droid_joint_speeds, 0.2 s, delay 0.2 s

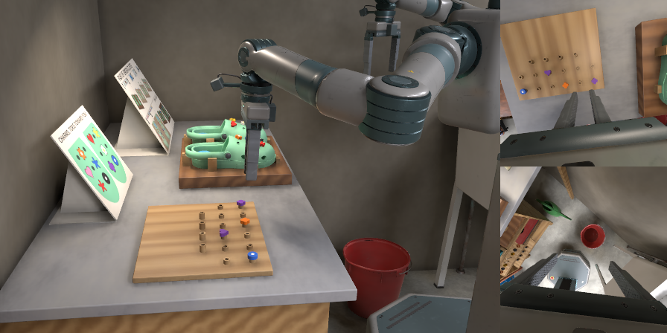R joints 99 34 -79 116 -76 101 -96, 507 -124 248, 0 0 -100, 0 -100 0, 128. L joints 104 121 -95 122 -95 98 -120, 231 660 120, 4 5 -100, 86 -52 1, 30. Torso joints 657. Base. Camera -581 1276 501, 75 -57 -34, -60 -80 0

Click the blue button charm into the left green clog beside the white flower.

[-0.01, 0.00, 0.00, 0.00, -0.01, 0.00, 0.00, 0.00, 0.00, 0.31, -0.06, -0.36, -0.09, -0.07, -0.67, 0.77, 0.004, 0.000, 0.000, 0.00]
